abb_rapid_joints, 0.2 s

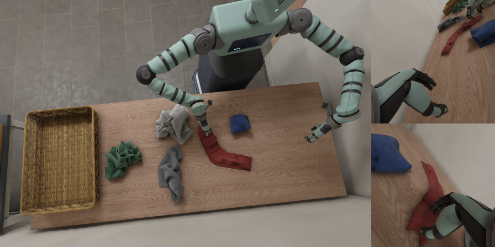R joints 47 87 -62 130 48 -56 85, 447 -280 36, 5 1 -100, 98 17 5, 39, tips 12 14 104, 18 65 105, 3 65 105. L joints 72 63 -52 83 114 -70 0, 609 226 151, 0 0 -100, -64 77 0, 46, tips 13 -10 105, 18 -69 106, 3 -69 106. Torso joints 211. Base. Camera 620 -420 1186, -19 3 -98, 22 98 -1
T_ROB_R: MoveAbsJ [47.3,86.5,-61.9,129.9,48.0,-56.5,84.6], vmax, fine, tool0;
T_ROB_R: g_MoveTo 38.9;
T_ROB_R: Set_thumb [12.2,13.6,104.3];
T_ROB_R: Set_index [17.9,65.0,105.5];
T_ROB_R: Set_middle [3.4,65.2,105.0];
T_ROB_L: MoveAbsJ [72.3,62.9,-52.5,82.9,114.2,-70.2,0.3], vmax, fine, tool0;
T_ROB_L: g_MoveTo 45.6;
T_ROB_L: Set_thumb [12.8,-10.4,104.7];
T_ROB_L: Set_index [17.9,-68.5,105.6];
T_ROB_L: Set_middle [3.4,-68.7,105.5];
Set_torso [211.5];
Set_base [0.0,0.0,0.0];

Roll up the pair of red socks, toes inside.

T_ROB_R: MoveAbsJ [46.9,85.2,-62.4,128.8,47.6,-56.8,84.3], vmax, fine, tool0;
T_ROB_R: g_MoveTo 38.8;
T_ROB_R: Set_thumb [12.3,13.3,104.3];
T_ROB_R: Set_index [17.8,64.7,105.5];
T_ROB_R: Set_middle [3.4,64.9,104.8];
T_ROB_L: g_MoveTo 45.8;
T_ROB_L: Set_thumb [12.6,-10.0,104.2];
T_ROB_L: Set_index [17.8,-68.7,105.6];
T_ROB_L: Set_middle [3.4,-68.8,105.5];
